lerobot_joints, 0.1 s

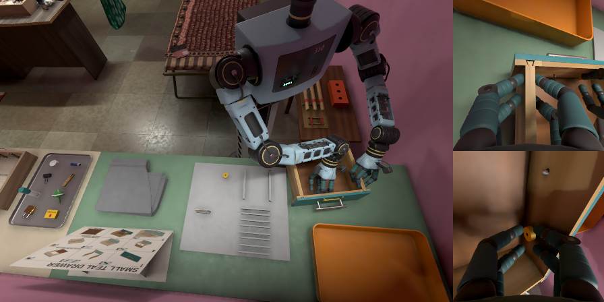R joints 44 -2 -91 74 15 -99 98, 419 0 72, 42 -40 -81, 84 -17 52, 14, tips 18 -15 131, 19 15 131, -19 15 131, -19 -15 131. L joints 5 42 -32 104 47 -49 101, 468 163 93, 42 -43 -80, -38 -88 27, 8, tips 19 11 131, 19 -13 131, -19 -18 130, -19 6 130. Torso joints 823. Base. Camera 509 -421 947, -45 16 -88, 43 90 -6
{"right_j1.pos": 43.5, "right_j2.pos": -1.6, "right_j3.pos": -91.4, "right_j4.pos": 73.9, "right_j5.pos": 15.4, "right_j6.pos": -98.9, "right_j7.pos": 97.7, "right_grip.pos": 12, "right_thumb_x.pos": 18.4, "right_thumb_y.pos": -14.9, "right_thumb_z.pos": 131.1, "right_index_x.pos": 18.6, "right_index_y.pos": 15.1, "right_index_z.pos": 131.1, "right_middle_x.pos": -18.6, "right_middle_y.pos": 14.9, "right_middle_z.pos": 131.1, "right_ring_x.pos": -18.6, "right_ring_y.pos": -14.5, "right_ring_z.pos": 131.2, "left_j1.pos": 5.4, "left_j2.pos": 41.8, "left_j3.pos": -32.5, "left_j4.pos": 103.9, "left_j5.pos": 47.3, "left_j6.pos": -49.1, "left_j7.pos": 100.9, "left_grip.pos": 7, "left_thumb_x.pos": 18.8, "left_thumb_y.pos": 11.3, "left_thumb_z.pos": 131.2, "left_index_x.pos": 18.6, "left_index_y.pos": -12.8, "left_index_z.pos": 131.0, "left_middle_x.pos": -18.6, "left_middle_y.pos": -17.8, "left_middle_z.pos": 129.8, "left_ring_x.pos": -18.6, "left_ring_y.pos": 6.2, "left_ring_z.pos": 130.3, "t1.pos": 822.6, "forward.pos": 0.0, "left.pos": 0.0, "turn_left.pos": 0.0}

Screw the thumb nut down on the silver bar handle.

{"right_j1.pos": 42.8, "right_j2.pos": -1.6, "right_j3.pos": -91.9, "right_j4.pos": 72.5, "right_j5.pos": 14.9, "right_j6.pos": -97.5, "right_j7.pos": 98.0, "right_grip.pos": 13, "right_thumb_x.pos": 18.4, "right_thumb_y.pos": -15.2, "right_thumb_z.pos": 130.9, "right_index_x.pos": 18.6, "right_index_y.pos": 15.1, "right_index_z.pos": 131.3, "right_middle_x.pos": -18.6, "right_middle_y.pos": 15.6, "right_middle_z.pos": 131.2, "right_ring_x.pos": -18.6, "right_ring_y.pos": -14.9, "right_ring_z.pos": 131.3, "left_j1.pos": 5.8, "left_j2.pos": 41.8, "left_j3.pos": -32.6, "left_j4.pos": 103.2, "left_j5.pos": 48.2, "left_j6.pos": -49.3, "left_j7.pos": 100.3, "left_grip.pos": 0, "left_thumb_x.pos": 19.0, "left_thumb_y.pos": -14.7, "left_thumb_z.pos": 117.2, "left_index_x.pos": 19.6, "left_index_y.pos": 23.2, "left_index_z.pos": 108.0, "left_middle_x.pos": -17.6, "left_middle_y.pos": 16.2, "left_middle_z.pos": 109.8, "left_ring_x.pos": -18.6, "left_ring_y.pos": -30.8, "left_ring_z.pos": 97.3, "t1.pos": 822.4, "forward.pos": -0.1, "left.pos": 0.0, "turn_left.pos": 0.0}
